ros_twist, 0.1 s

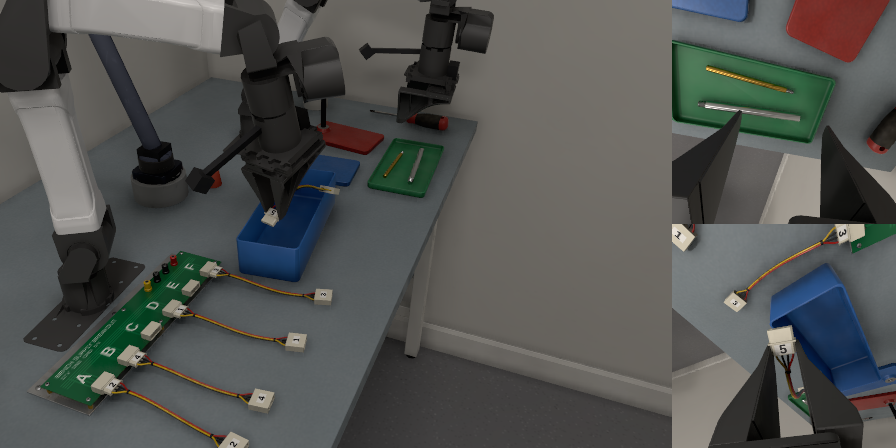R 308 -180 139, 9 23 -97, -95 31 -2, 22. L 398 297 114, -5 4 -100, 0 100 4, 75. Camera 587 -824 579, -23 80 -55, 96 30 2

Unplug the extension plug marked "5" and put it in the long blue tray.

right_twist: {linear: {x: -0.038, y: 0.100, z: 0.009}, angular: {x: -0.04, y: -0.01, z: 0.71}}
right_gripper: {position: 0.012}
left_twist: {linear: {x: 0.000, y: 0.000, z: 0.000}, angular: {x: 0.00, y: 0.00, z: 0.00}}
left_gripper: {position: 0.075}
